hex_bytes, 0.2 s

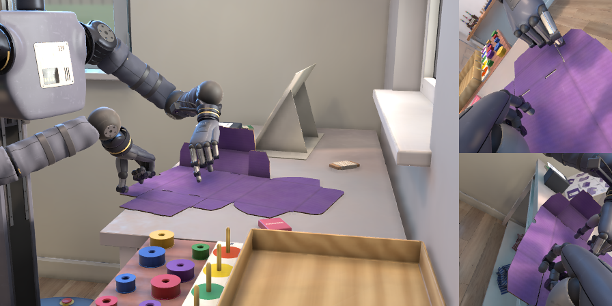R -234 420 1355, 4 100 7, 46 -8 89, 31, tips 16 15 107, 16 78 108, 6 44 74, -10 40 66, -21 39 59. L -64 407 1462, 17 98 -3, 29 -2 96, 56, tips 16 1 124, 15 -95 125, 6 -43 74, -10 -40 66, -21 -39 59. Base. Camera 436, 0 24 97, 100 0 0

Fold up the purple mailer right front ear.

8307CD816800800800AE38008008008008008008008008008008008008008008008187FB88B8008008005C280380F7FF7FF7E77FF800800800800800800800800800800800800
